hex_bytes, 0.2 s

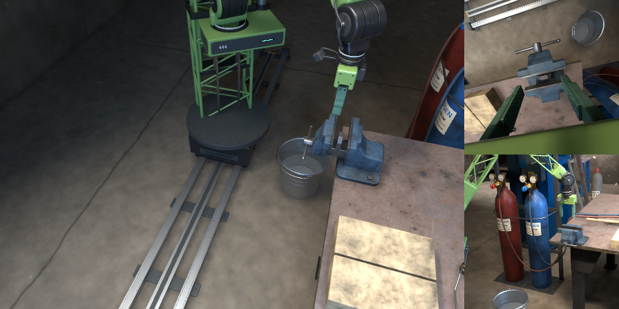R 294 623 788, 0 100 0, 30 0 95, 70. Base. Camera 841, -1 73 69, 100 1 0

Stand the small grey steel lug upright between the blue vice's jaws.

8117FF7E780080080052A800800800
